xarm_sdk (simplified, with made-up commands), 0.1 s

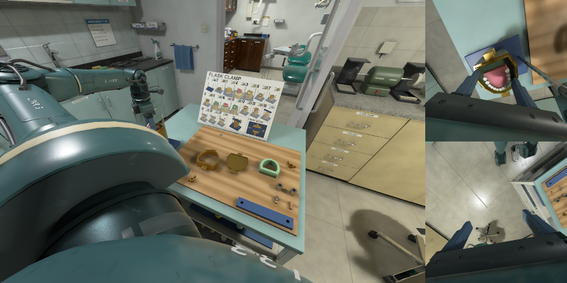R 384 -244 326, 0 0 -100, 0 100 0, 110. L 227 677 133, 1 0 -100, -8 -100 0, 70. Base. Head 50 40. Camera 83 65 515, 49 59 -65, 77 -64 0
right.set_servo_cartesian([383.7, -243.8, 325.5, 180.0, 0.0, -180.0])
right.set_gripper_position(850)
left.set_servo_cartesian([227.3, 677.4, 132.9, -180.0, -0.4, -4.7])
left.set_gripper_position(544)
base.move(0.0, 0.0, 0.0)
head.move(50.4, 40.4)

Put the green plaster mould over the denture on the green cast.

left.set_servo_cartesian([227.2, 677.1, 161.3, -179.9, -0.5, -4.7])
base.move(0.1, -0.1, 0.0)
